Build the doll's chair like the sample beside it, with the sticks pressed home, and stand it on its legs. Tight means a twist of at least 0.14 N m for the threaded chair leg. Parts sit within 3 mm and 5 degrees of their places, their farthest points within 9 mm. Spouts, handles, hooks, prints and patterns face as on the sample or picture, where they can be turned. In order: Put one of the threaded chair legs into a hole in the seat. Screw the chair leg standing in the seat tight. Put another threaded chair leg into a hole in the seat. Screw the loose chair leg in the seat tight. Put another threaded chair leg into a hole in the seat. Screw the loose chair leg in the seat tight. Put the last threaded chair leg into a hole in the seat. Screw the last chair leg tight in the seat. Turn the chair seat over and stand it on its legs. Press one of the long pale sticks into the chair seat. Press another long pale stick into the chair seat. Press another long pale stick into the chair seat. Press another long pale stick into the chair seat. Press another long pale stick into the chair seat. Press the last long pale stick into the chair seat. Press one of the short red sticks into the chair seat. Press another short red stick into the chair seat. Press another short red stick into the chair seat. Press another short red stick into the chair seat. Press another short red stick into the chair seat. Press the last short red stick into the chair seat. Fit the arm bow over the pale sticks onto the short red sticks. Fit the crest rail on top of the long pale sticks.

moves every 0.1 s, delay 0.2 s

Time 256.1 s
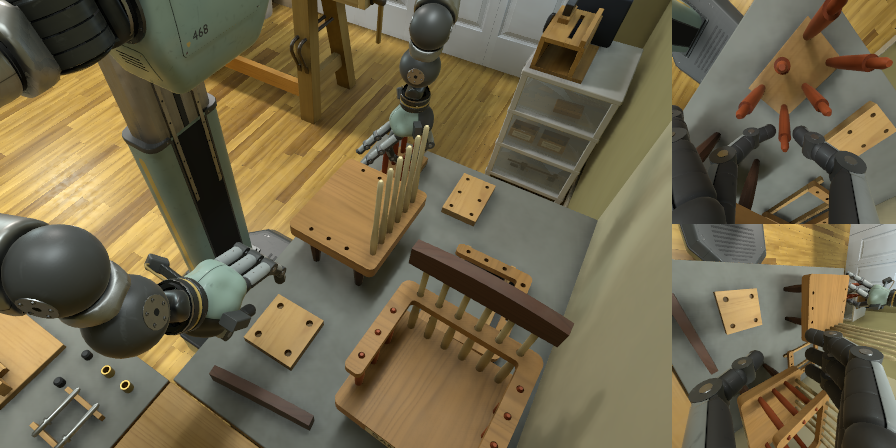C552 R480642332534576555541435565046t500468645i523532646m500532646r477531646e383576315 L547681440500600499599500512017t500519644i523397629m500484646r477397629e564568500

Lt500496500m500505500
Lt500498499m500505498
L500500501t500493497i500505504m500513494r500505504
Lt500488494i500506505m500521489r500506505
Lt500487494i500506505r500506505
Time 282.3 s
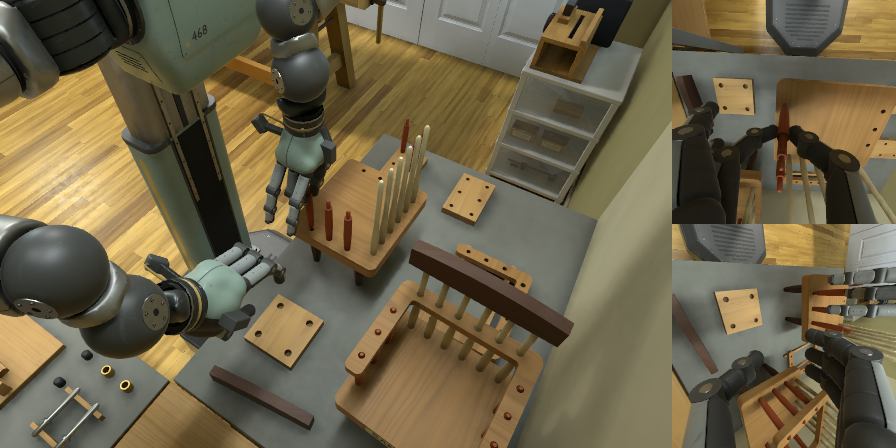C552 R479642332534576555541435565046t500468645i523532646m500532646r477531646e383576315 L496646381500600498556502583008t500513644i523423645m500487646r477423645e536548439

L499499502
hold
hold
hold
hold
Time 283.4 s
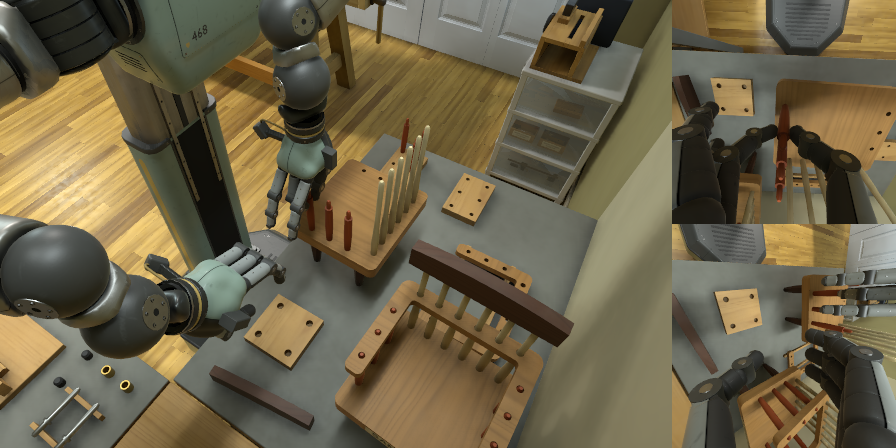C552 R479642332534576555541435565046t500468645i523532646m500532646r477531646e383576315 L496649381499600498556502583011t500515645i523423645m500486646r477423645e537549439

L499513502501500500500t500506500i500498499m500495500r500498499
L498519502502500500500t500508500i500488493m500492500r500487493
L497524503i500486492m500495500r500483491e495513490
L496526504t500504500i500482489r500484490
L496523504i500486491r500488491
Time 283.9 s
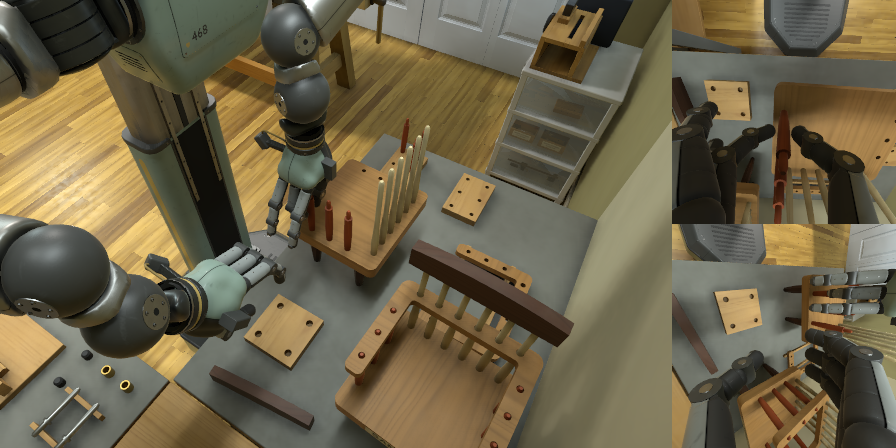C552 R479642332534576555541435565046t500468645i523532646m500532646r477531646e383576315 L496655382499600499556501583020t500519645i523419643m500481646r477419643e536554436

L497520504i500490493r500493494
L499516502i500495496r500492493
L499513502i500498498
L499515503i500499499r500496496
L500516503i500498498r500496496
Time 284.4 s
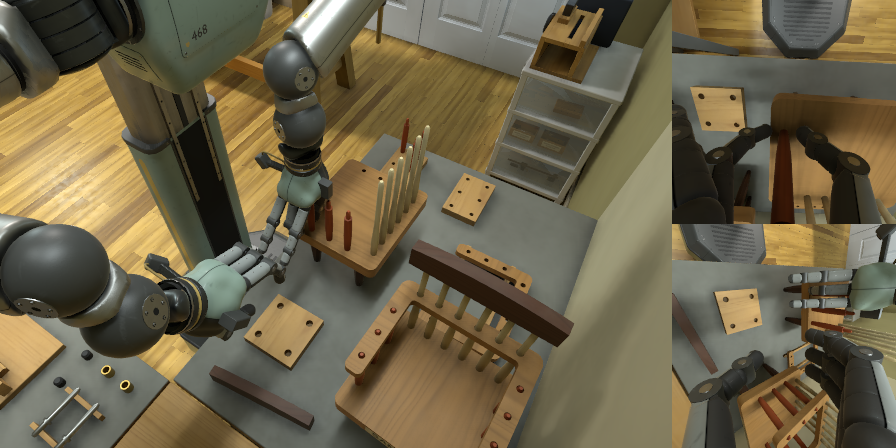C552 R479641332534576555541435565046t500468645i523532646m500532646r477531646e383576315 L494666382499600499556501583026t500523645i523399630m500479646r477402633e536560434

Li500496497
Lr500496496
Li500498498
L500516505
Lt500500501
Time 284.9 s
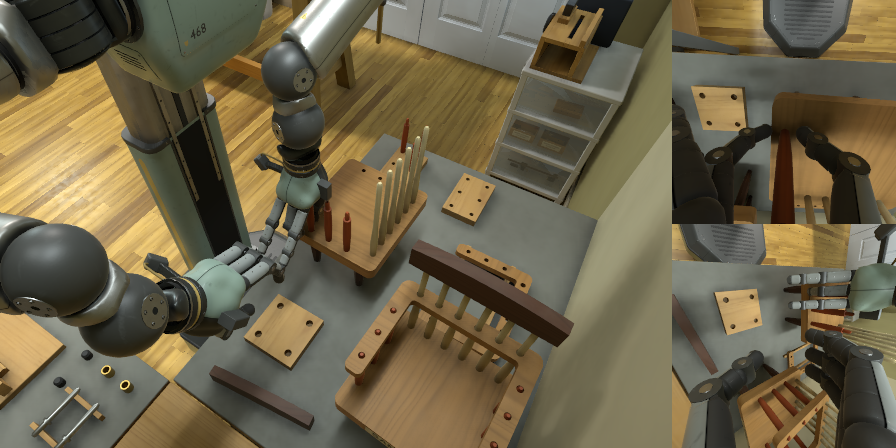C552 R479642332534576555540435565046t500468645i523532646m500532646r477531646e384576314 L494666382500600499556501583026t500523645i523398630m500479646r477401632e535560433

L500512505
L500507505r500496496
L500496504
L499482503
L499465502r500496496e498476506
L499452503
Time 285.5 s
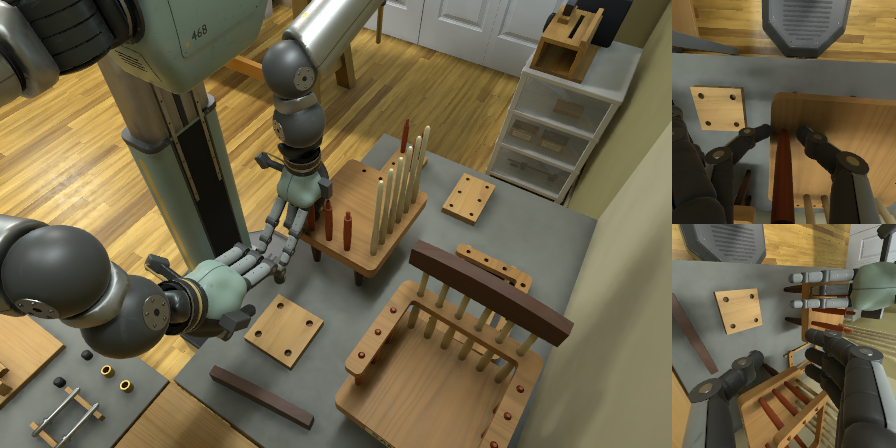C552 R480642331534576555541435565046t500468645i523532646m500532646r477531646e384576314 L494665382500600499556501583026t500523645i523397629m500479646r477402633e536560434

L498447503t500500499
L500449503r500496496
L505458506501501500500e496471514
L511469512501503500500e497468519
L520488524500506500500e509480526
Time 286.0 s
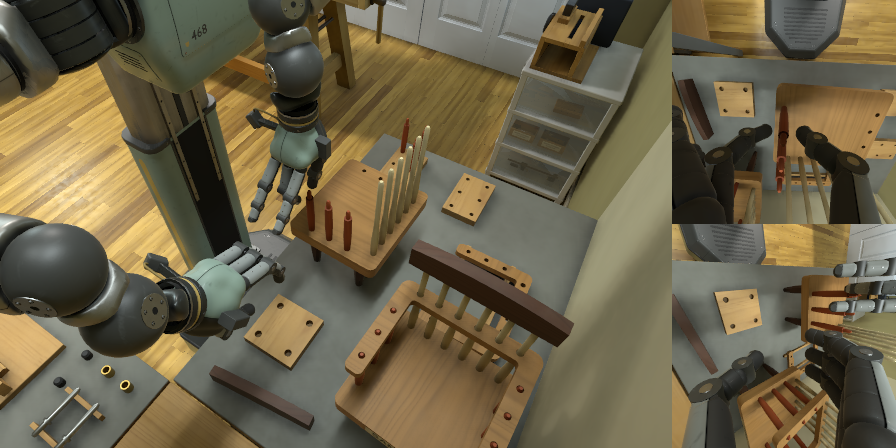C552 R479641332534576555541435565046t500468645i523532646m500532646r477531646e383576315 L494641383500600499556501583026t500523645i523397629m500479646r477402633e536545440

L530503536500508500500r500496496e523494533
L537515543500509500500e529505536
L540521545500510500500e529508539
L539523546500511500500e527510542
L538522546500511500500r500496496e526516543
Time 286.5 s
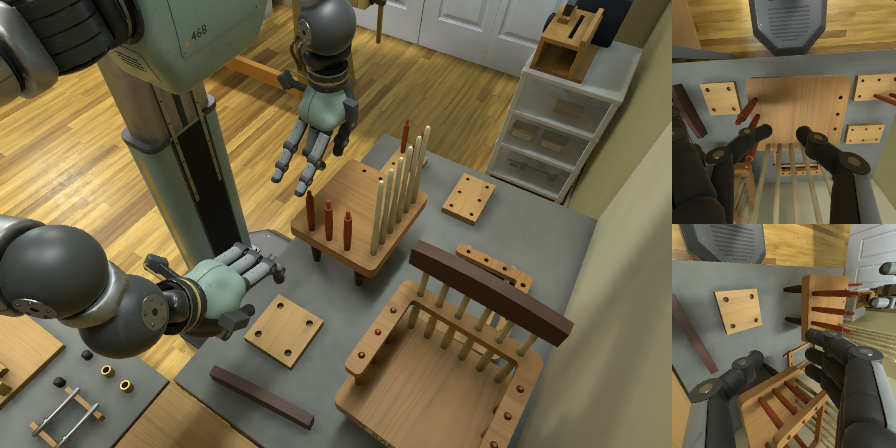C552 R479641332534576555541435565046t500468645i523532646m500532646r477531646e383576315 L507637397500600499566501576026t500523645i523397629m500479646r477402633e543537456

L538521546501511500500e524519545
L540522547501511500500e520518548
L540522546500510499500e514515548
L540522546500510499500r500496496e511515549
L539522546500511500500e507515548
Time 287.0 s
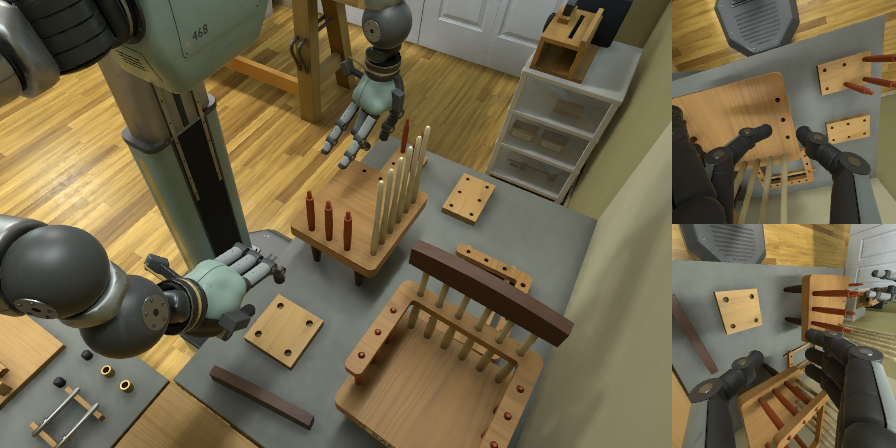C552 R479642332534576555541435565046t500468645i523532646m500532646r477531646e383576315 L528649422499600500580501560026t500523645i523397629m500479646r477403634e557545482

L538522545500511500500e504518547
L533523539500509499500e503523541
L526524531501507499500r500496497e503526531
L516520520501505499500e503524519
L507514509
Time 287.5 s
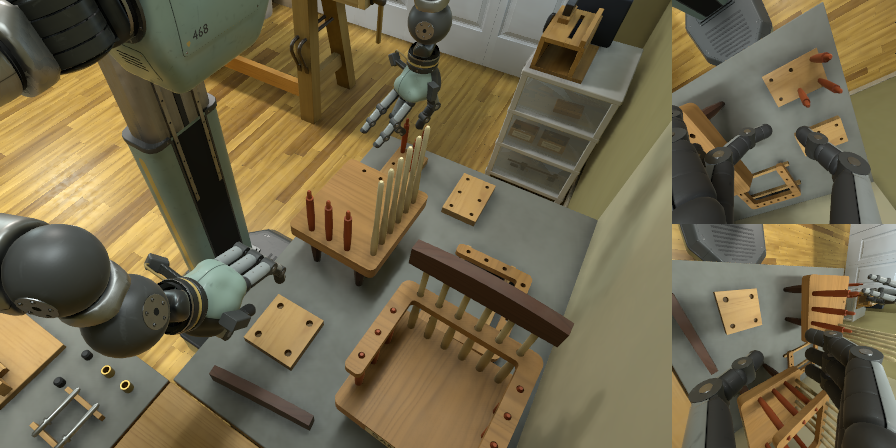C552 R479642332534576555541435565046t500468645i523532646m500532646r477531646e383576315 L549662445499600499590501544026t500523645i523397629m500479646r477403634e560555509

L502507503r500496496
L500502501500500500500
L499499501r500496497
Lr500497498
Lr500497497
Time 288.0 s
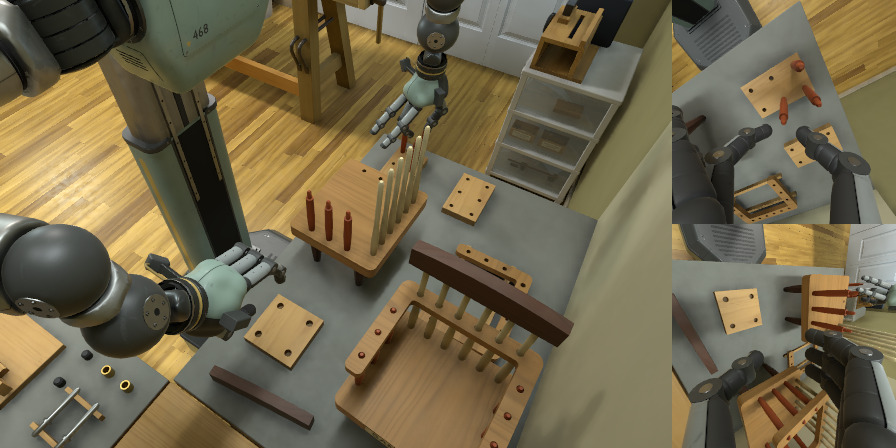C552 R480642332534576555541435565046t500468645i523532646m500532646r477531646e383576315 L554669451500600500592500540026t500523645i523397629m500479646r477400632e561562515

hold
L499501501r500498498
L499504501
L499510501
L500515501e503518499
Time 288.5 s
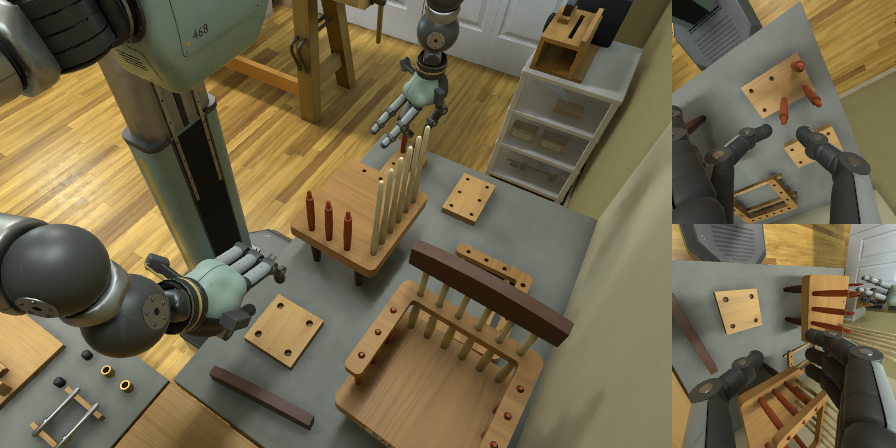C552 R479642332534576555541435565046t500468645i523532646m500532646r477531646e383576315 L553669451499600500592501540026t500523645i523397629m500479646r477400631e561562515

L500518501e503522499
L500519502499500499500
L499516501t500497500m500503500r500498498
L499511501t500496500m500504500
L499506501m500504500
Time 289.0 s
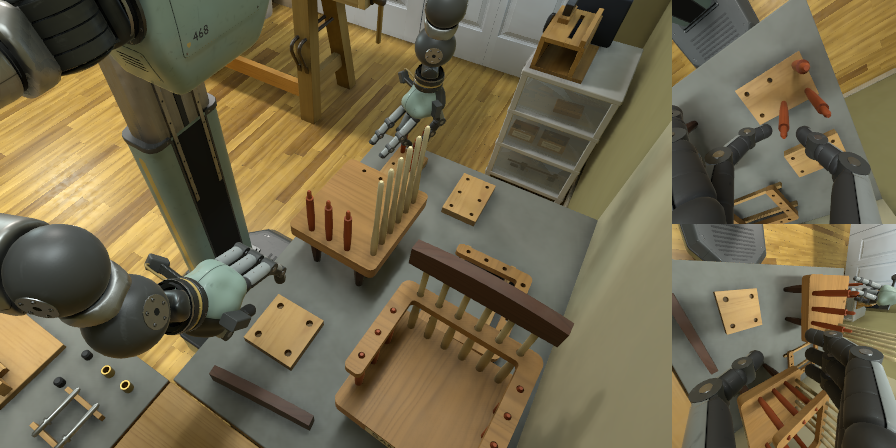C552 R480642332534576555541435565046t500468645i523532646m500532646r477531646e383576315 L554677451500600500592500540026t500523645i523397629m500479646r477399631e562569514

Lt500496500m500504500r500498498
L500500501t500496500m500504500
Lt500496500m500504500
Lt500496500m500504500
Lt500496500m500504500
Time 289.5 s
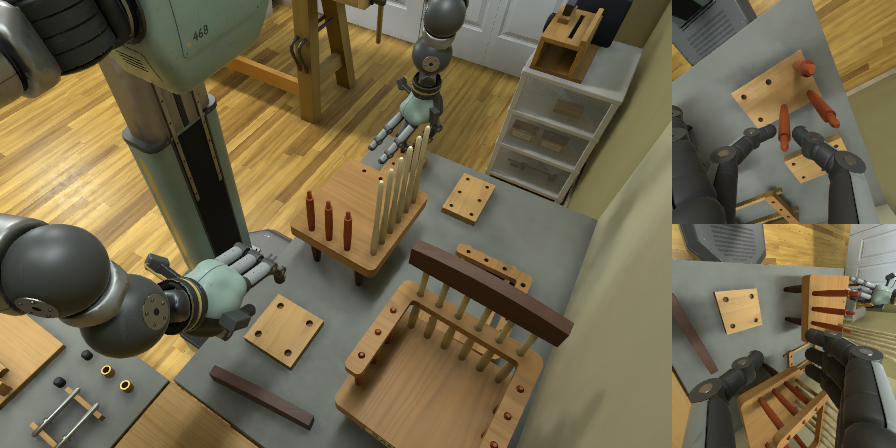C552 R479642332534576555541435565046t500468645i523532646m500532646r477531646e383576315 L553681451500600499592500540016t500518644i523397629m500484646r477400631e562571514

Lt500499500m500503499
Lt500494497i500504503m500511495r500500499
Lt500489495i500506505m500519491r500503502
Lt500487494i500506505m500521490r500505504
Lt500487494i500506505r500505504
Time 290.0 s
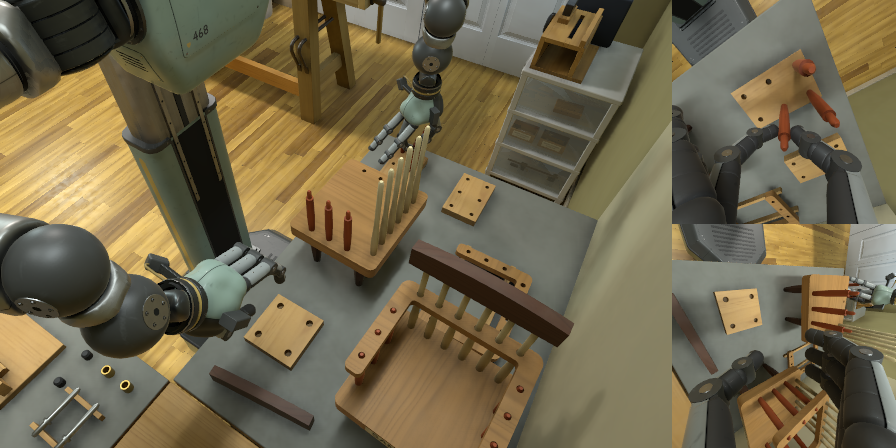C552 R479642332534576555541435565046t500468645i523532646m500532646r477531646e383576315 L553681451500600499592500540011t500515645i523397629m500487647r477400632e562571514

Li500506505r500503502
Li500507505r500502502
Li500507504r500502501
Li500507504r500502501
L499498501i500507504
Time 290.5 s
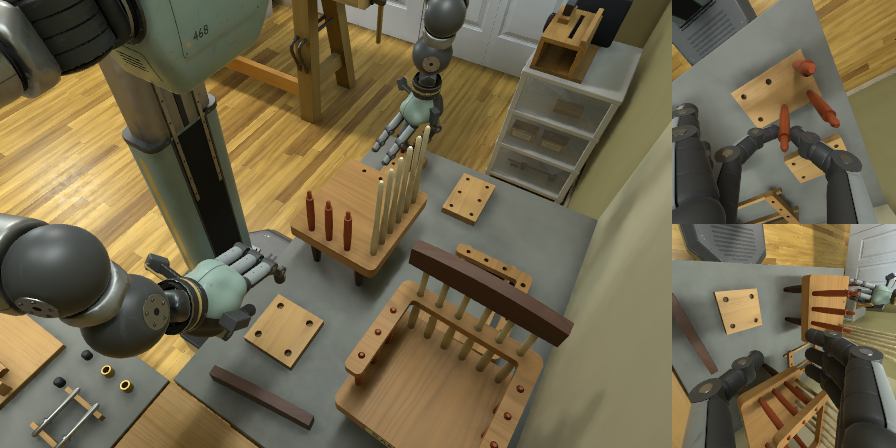C552 R479642332534576555541435565046t500468645i523532646m500532646r477531646e383576315 L553681451500600499592500540008t500514644i523408637m500489646r477409639e562571514

L499495501i500507504
L499489500
L498481497500499500500i500505502
L496474489500496500500
L492468480500493500500
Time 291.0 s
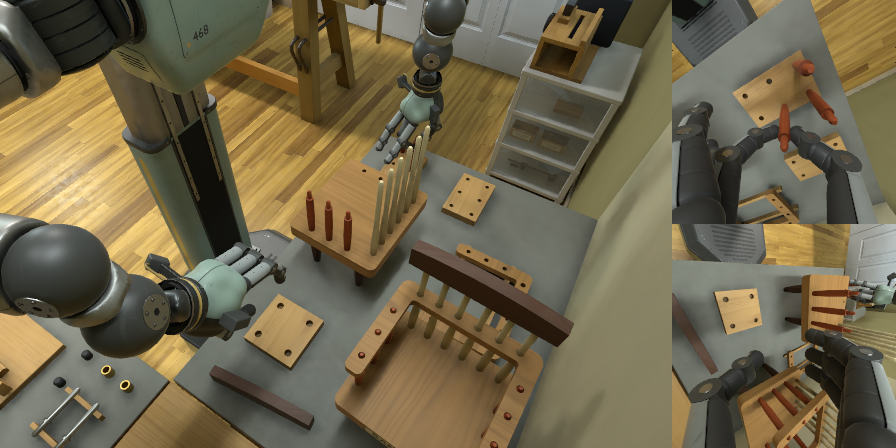C552 R480642332534576555541435565046t500468645i523532646m500532646r477531646e383576315 L553679451500600500592500540008t500514644i523417643m500489646r477416643e562570514

L489464470500490500500e501479472
L487462461500488501500e500476463
L485463458499486501500i500501501e498479462
L485463457499486500500e494471461
L485463458499486500500e490469459
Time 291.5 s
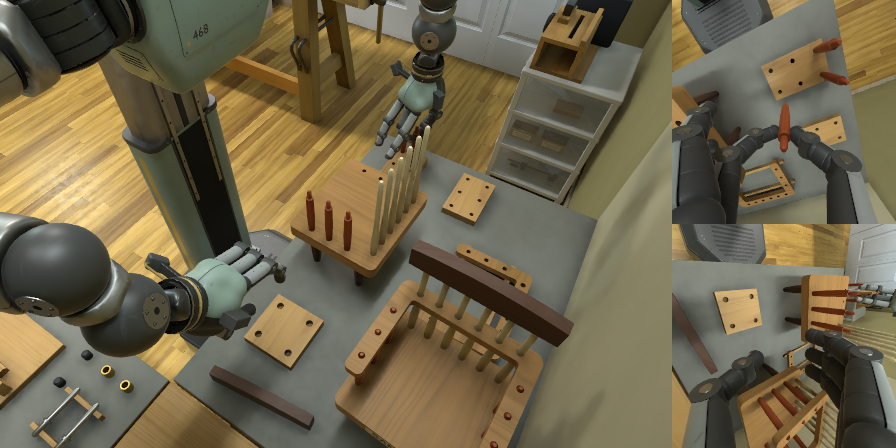C552 R479642332534576555541435565046t500468645i523532646m500532646r477531646e383576315 L549661437500600499585500553008t500514644i523421645m500489646r477416643e562560503

L486463458499486501500e488474462
L486470463499487501500e486476465
L490481471499490500500e488481472
L493492481499493500500e493492480
L497501491
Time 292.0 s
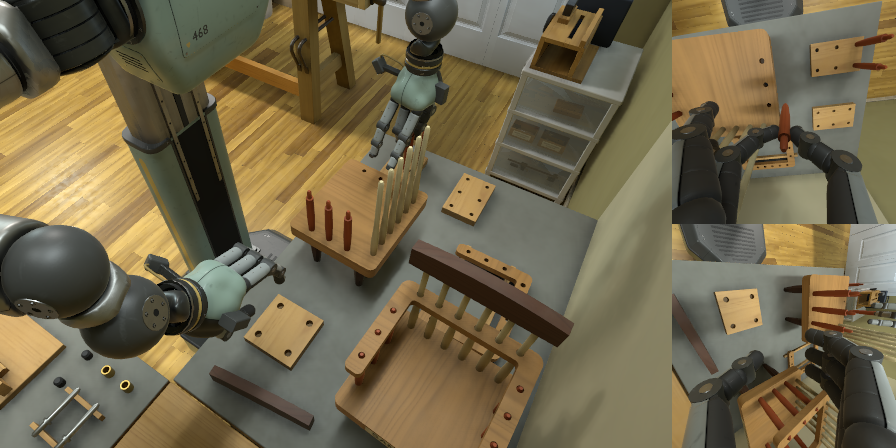C552 R479642331534576555541435565046t500468645i523532646m500532646r477531646e383576315 L542642414500600498568501573008t500514644i523422645m500489646r477416643e557545483

L499504498
L500502501
hold
hold
L499500502500499500500
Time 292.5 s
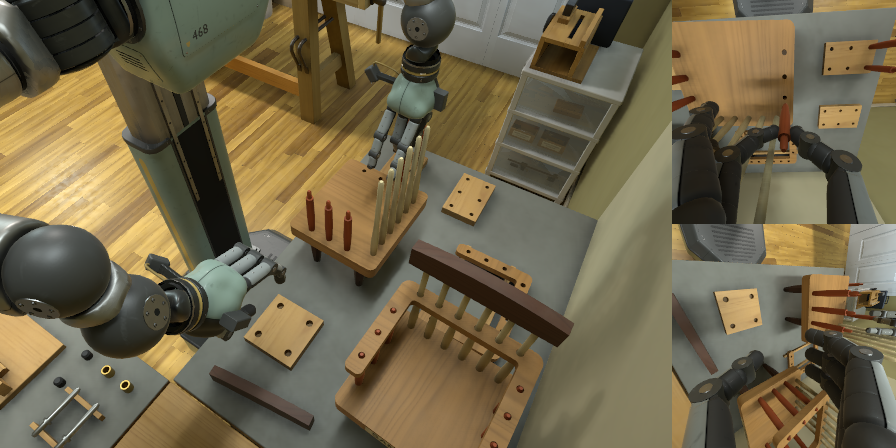C552 R480642332534576555541435565046t500468645i523532646m500532646r477531646e383576315 L540641408500600498563502577008t500514644i523422645m500489646r477416643e555544477

hold
hold
L496502503
L492505505
L494508504
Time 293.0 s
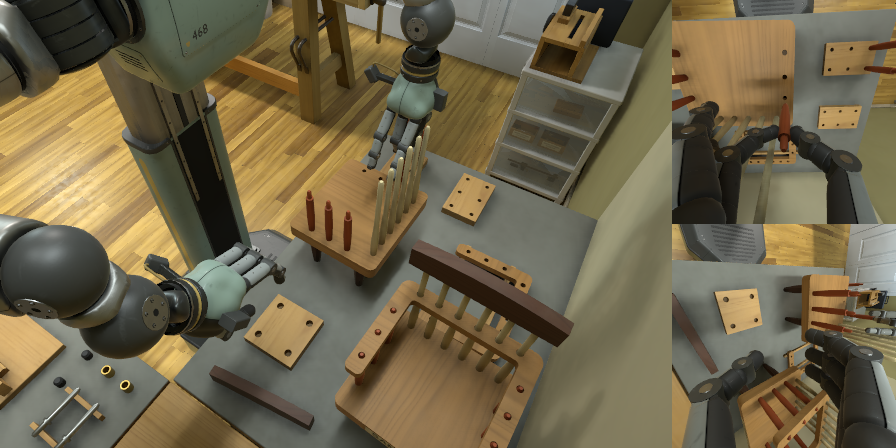C552 R479642331534576555541435565046t500468645i523532646m500532646r477531646e383576315 L540641408500600498563502578008t500514644i523422645m500489646r477416643e555544477

L498510503
L500511502
L500510501
L499506501
hold
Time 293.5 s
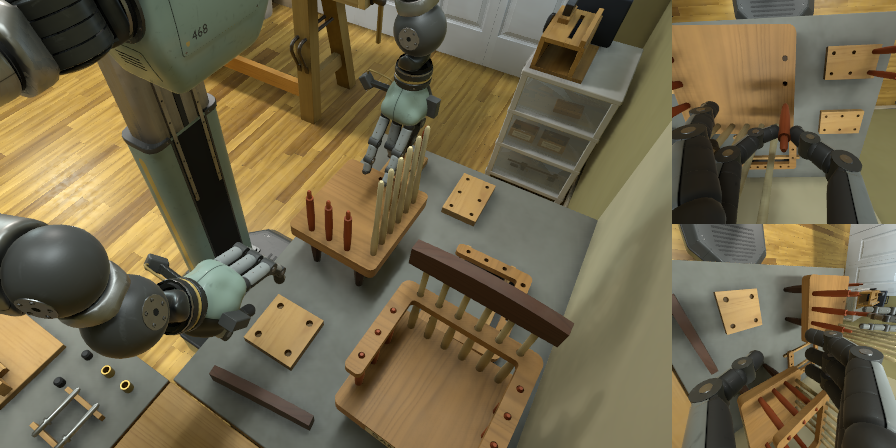C552 R479642332534576555541435565046t500468645i523532646m500532646r477531646e383576315 L538645409500600498563502578008t500514644i523422645m500489646r477416643e556547477

hold
hold
hold
L500500502t500493498m500511496r500498499
L500502502t500499500m500501500r500499500
L500503501t500501500m500499500
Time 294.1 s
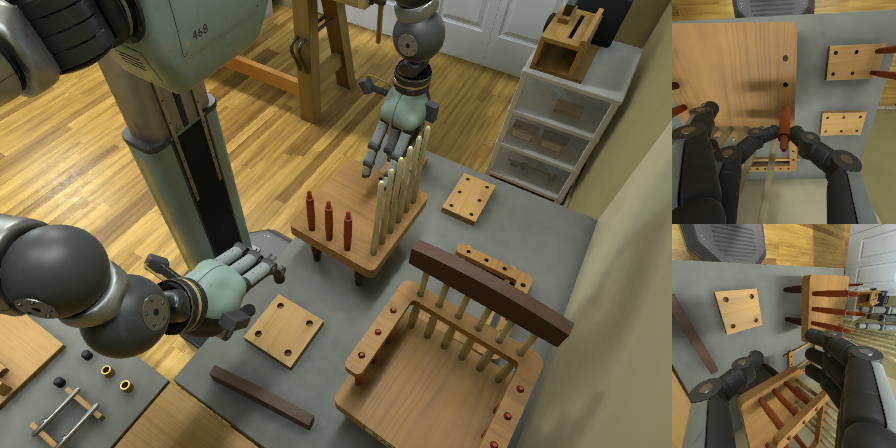C552 R479642332534576555541435565046t500468645i523532646m500532646r477531646e383576315 L538648409500600498563502578008t500514644i523422645m500488646r477416643e557548476

L500504501
L499506502t500501499m500500499r500501500
L499509502t500501500i500498499m500499500r500499500
L499513502501500500500t500506500i500494497m500494500r500497498
L499518503502500500500t500508500i500486492m500492500r500489493
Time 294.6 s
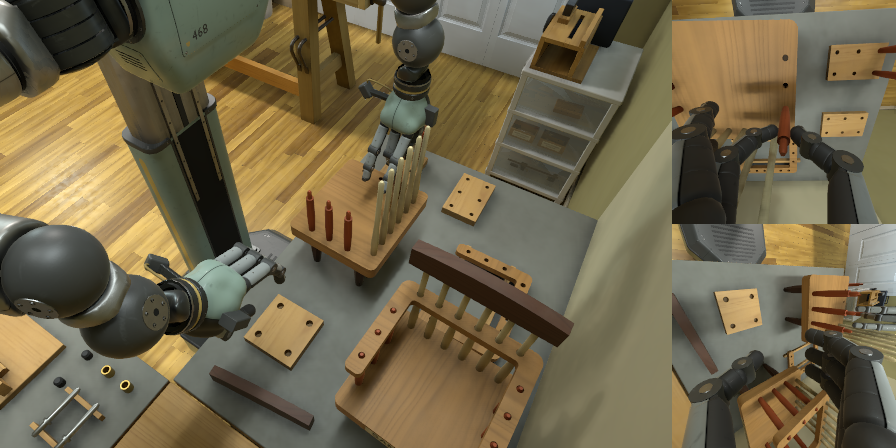C552 R479642332534576555541435565046t500468645i523532646m500532646r477531646e383576315 L538650409500600498563502578012t500516644i523422645m500486646r477416643e557549476

L498523504t500506500i500485491m500494500r500488492e500511490
L496526504t500503501i500487491r500488490
L497524504i500488491r500491493
L497520504i500491493r500493494
L499516503r500493494
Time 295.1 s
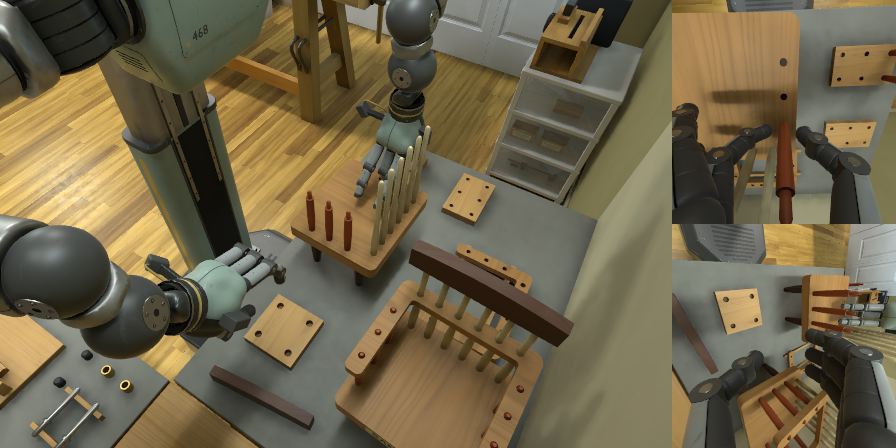C552 R479642331534576555541435565046t500468645i523532646m500532646r477531646e383576315 L537662410499600500563500578026t500523645i523405635m500479646r477404635e558555472

L499513503r500496496
L499514503501501500500
L500515503i500499499
hold
L499515504
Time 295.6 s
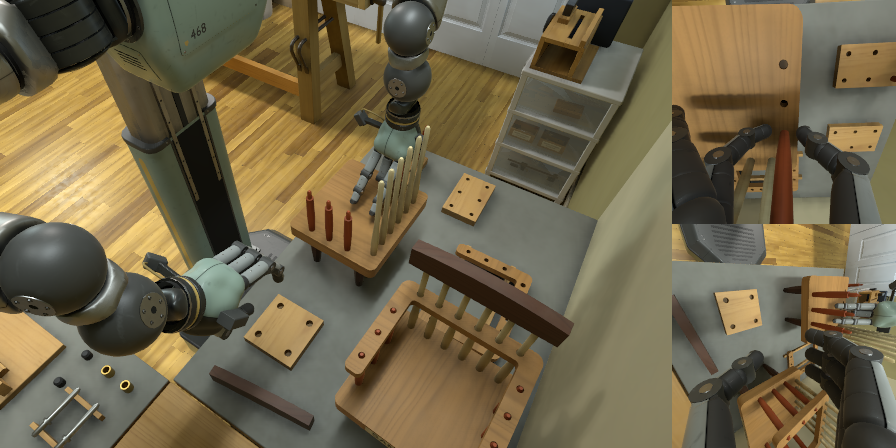C552 R479641332534576555540435565046t500468645i523532646m500532646r477531646e383576315 L536666410501600498563501578026t500523645i523398630m500479646r477398629e559559471

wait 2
L499512504
L499506504
L499495504
L499482503
L499464502e495476505
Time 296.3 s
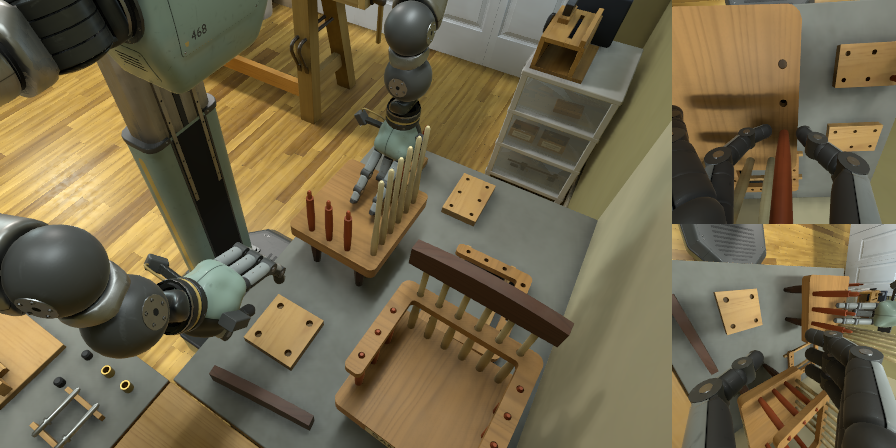C552 R479642332534576555541435565046t500468645i523532646m500532646r477531646e384576314 L537666410500600499563501577026t500523645i523397629m500479646r477397629e559559471

L497451502e493469509
L498446502e492469510
L499449503e492471512
L503458507500499501500e493477514
L508469515e493478519
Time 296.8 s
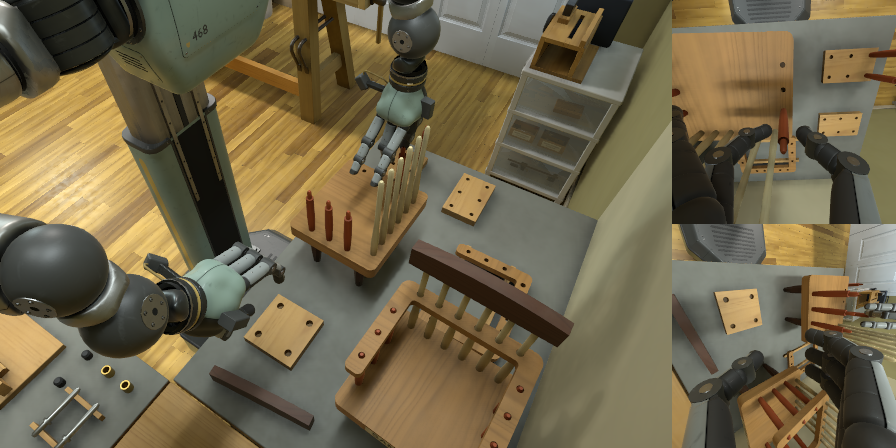C552 R479641332534576555541435565046t500468645i523532646m500532646r477531646e383576315 L536644410500600500563500577026t500523645i523397629m500479646r477397629e556546476

L514486529500499500500e496483529
L519502542e503495539
L523513552500499500500e507508546
L526518556e507515550
L526520556500499500500e504518551
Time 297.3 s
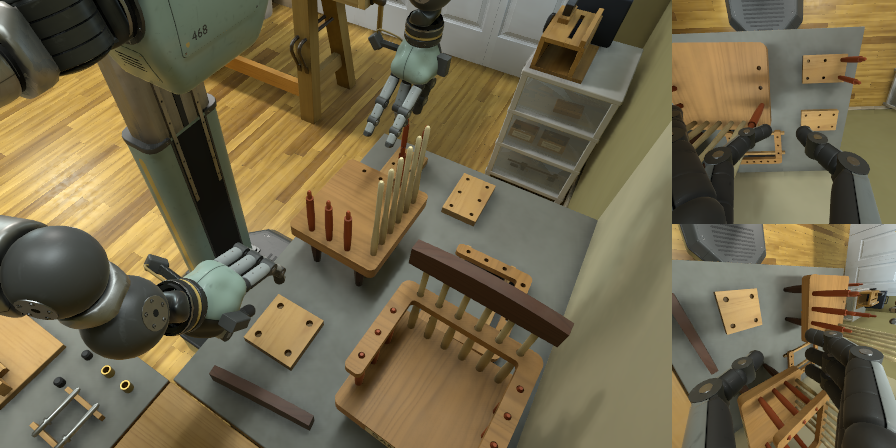C552 R479641331534576555541435565046t500468645i523532646m500532646r477531646e383576315 L543635424500600500562500578026t500523645i523397629m500479646r477397629e554537491

L525520555501498500500e502522550
L523521551e500526547
L521524546500499500500e497525541
L515529536
L509534522500499499500
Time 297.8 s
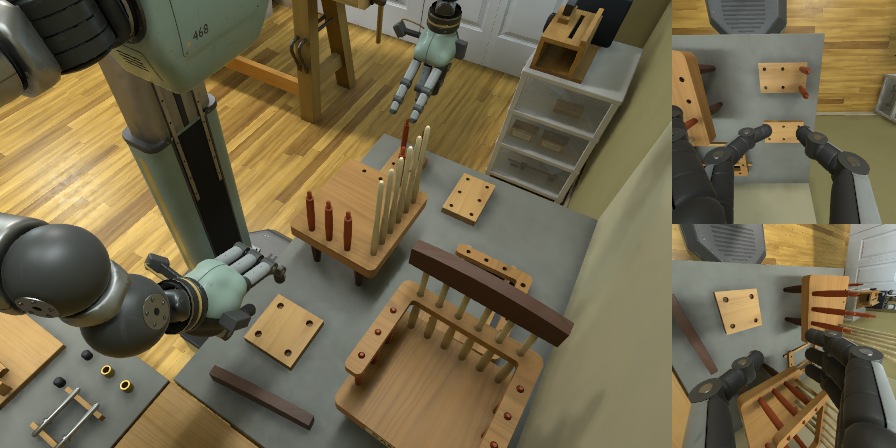C552 R479642332534576555541435565046t500468645i523532646m500532646r477531646e383576315 L556647453499600500560501580026t500523645i523397629m500479646r477397629e555548520

L504537510
L501536502
L500528501e507522493
L499517501e504519498
L498508502e502511498
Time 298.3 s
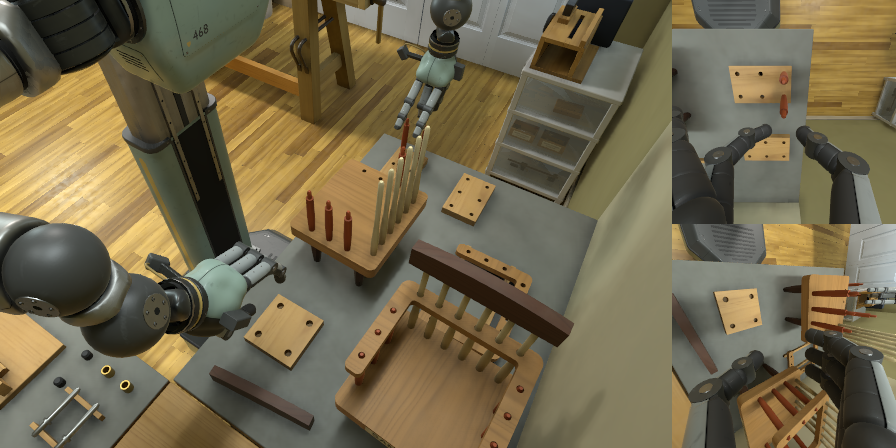C552 R480642332534576555541435565046t500468645i523532646m500532646r477531646e383576315 L560665461499600500559500580026t500523645i523397629m500479646r477397629e556559527

L499501501500500500500e501504500
hold
hold
hold
L499500501
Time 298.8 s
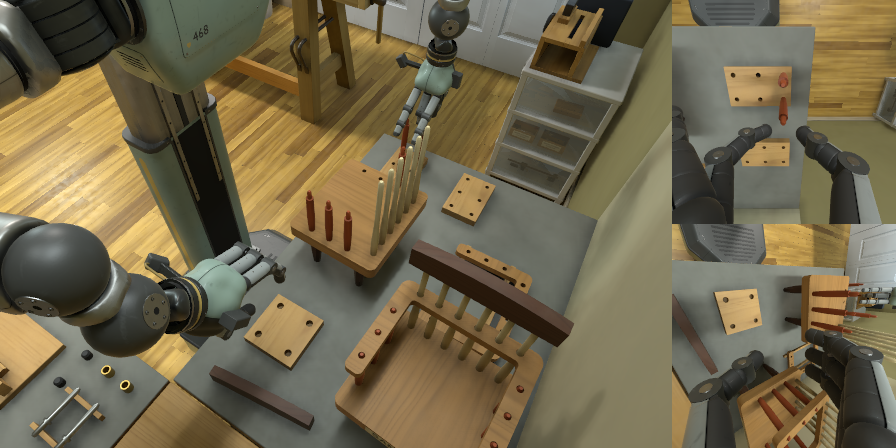C552 R479642332534576555541435565046t500468645i523532646m500532646r477531646e383577315 L560669461500600500559500580026t500523645i523397629m500479646r477397629e557565527

L499502501
L499505501
L500509501
L500515501
L499518501e503515496
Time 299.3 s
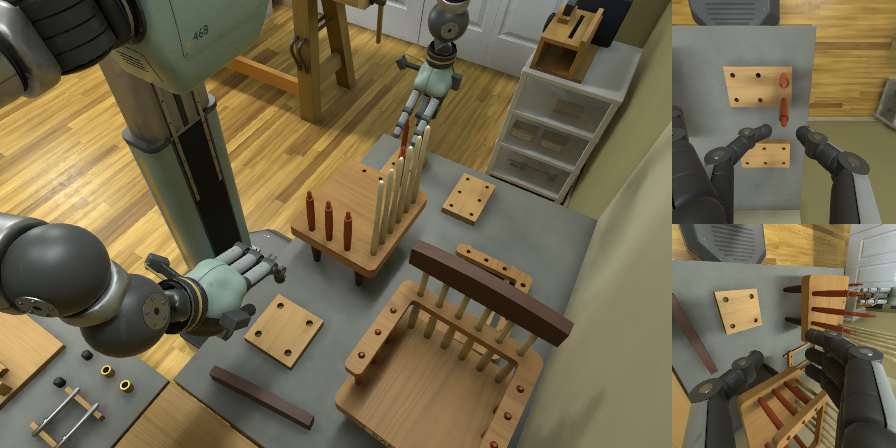C552 R479642332534576555541435565046t500468645i523532646m500532646r477531646e383576315 L560670461499600500559500580026t500523645i523397629m500479646r477397629e558565527

Re502497499 L499519500e503518497
L499516500500500499500t500496500m500503501
L499511501t500495500m500504501
L499507501t500495500m500505500
Lt500495500m500506500
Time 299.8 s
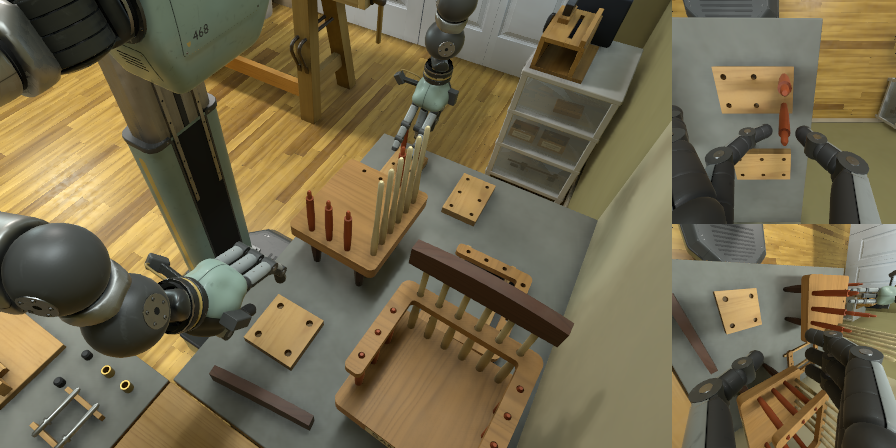C552 R480641332534576555541435565046t500468645i523532646m500532646r477531646e383576315 L560679461500600500559500581025t500522645i523397629m500479646r477397629e559572525

Lt500495500m500506500
Lt500495500m500506500
Lt500495500m500506500
L500498501t500497498m500506497r500501501
L500495501t500492496i500505504m500514493r500504503
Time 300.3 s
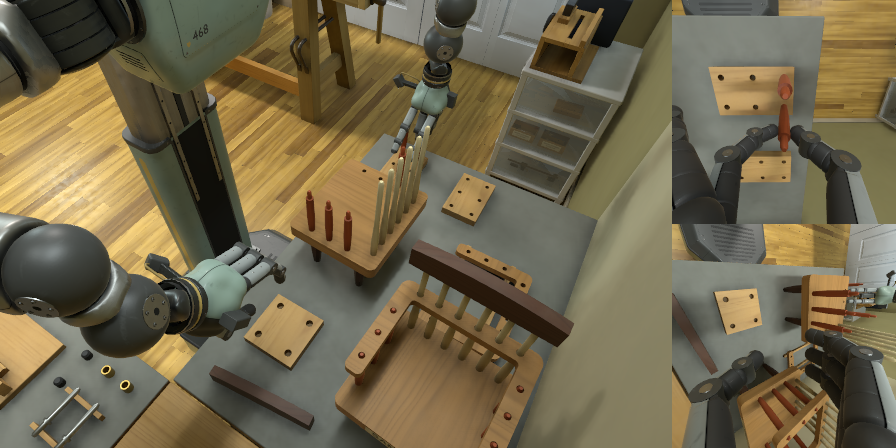C552 R480642332534576555541435565046t500468645i523532646m500532646r477531646e383576315 L560681461500600500559500581011t500515645i523397629m500486648r477397629e559573525

L499488501t500486493i500506505m500522488r500506505
L499480501t500485493i500506505m500522489r500506505
L499471501i500506505r500506505
L499462501t500486494i500506505r500506505
L499458500i500507505r500507505
